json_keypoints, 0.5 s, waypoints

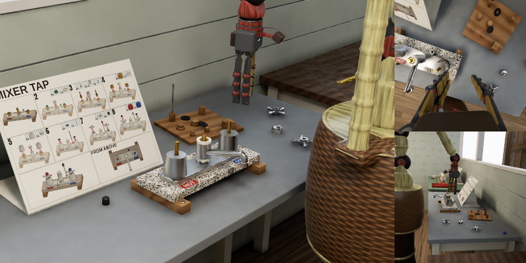R 429 105 199, -1 1 -100, 52 -85 -1, 60. Base. Camera -808 1242 810, 72 -57 -40, -60 -80 4
{"arm": {"points": [429.6, 104.0, 319.0, 407.9, 138.8, 199.4, 449.9, 70.6, 198.7]}, "base": [0.0, 0.0, 0.000]}

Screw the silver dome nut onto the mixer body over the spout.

{"arm": {"points": [466.4, 2.0, 318.8, 428.6, 17.8, 199.1, 502.1, -14.0, 198.6]}, "base": [0.0, 0.2, 0.000]}
